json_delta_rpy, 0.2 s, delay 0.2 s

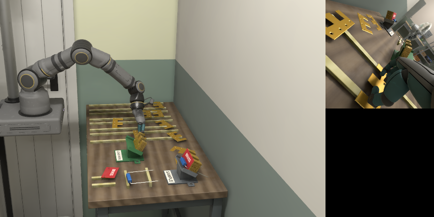R 534 -105 864, -2 1 -100, 2 -100 -1, 17, tips 14 18 90, 14 60 91, 5 36 63. Base. Camera 321 -1751 1626, 17 92 -36, 98 -17 3

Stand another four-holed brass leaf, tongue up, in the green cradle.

{"arm": {"position": {"x": 0.1, "y": -0.7, "z": -1.2}}}
